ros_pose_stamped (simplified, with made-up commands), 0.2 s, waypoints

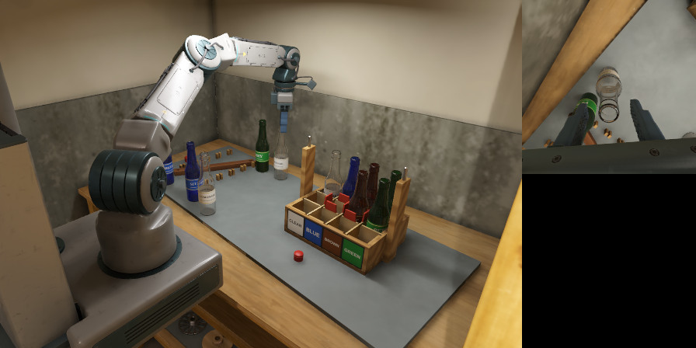R 717 154 1059, -1 1 -100, -76 -65 0, 53. Base. Camera -243 -594 1477, 67 59 -44, 66 -75 0
pose: {position: {x: 0.7170, y: 0.1543, z: 1.0593}, orientation: {x: -0.909, y: 0.417, z: 0.006, w: 0.002}}
gripper: {position: 0.0531}
base: {forward: 0.0000, left: 0.0000, turn_left: 0.000}

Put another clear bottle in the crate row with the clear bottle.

pose: {position: {x: 0.7170, y: 0.1547, z: 1.0425}, orientation: {x: -0.909, y: 0.417, z: 0.005, w: 0.002}}
base: {forward: 0.0002, left: 0.0000, turn_left: 0.000}
